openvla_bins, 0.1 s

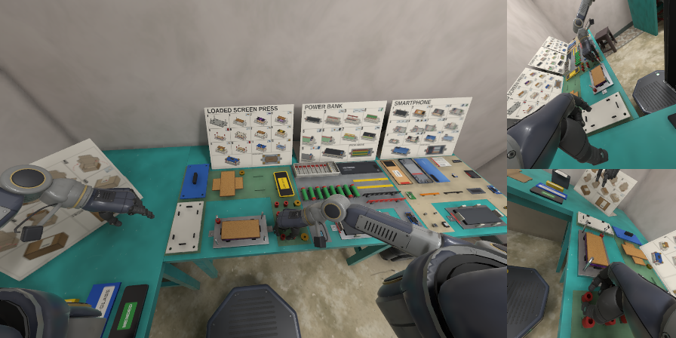R 111 248 629, -6 77 64, -94 -26 22, 12, tips 15 28 124, 15 66 125, 7 43 74, -10 40 66, -22 39 60. L -367 156 522, 0 65 76, -97 20 -17, 54, tips 15 0 124, 15 -94 125, 6 -44 74, -10 -40 66, -21 -40 59. Base. Camera 667, 0 -65 -76

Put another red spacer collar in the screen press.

128 128 128 128 128 128 17 128 130 128 128 125 128 128 128 128 128 128 128 128 128 128 128 128 128 128 128 128 144 128 128 128 128 128 128 128 128 128 128 128 128 128 128 128 128 128 128
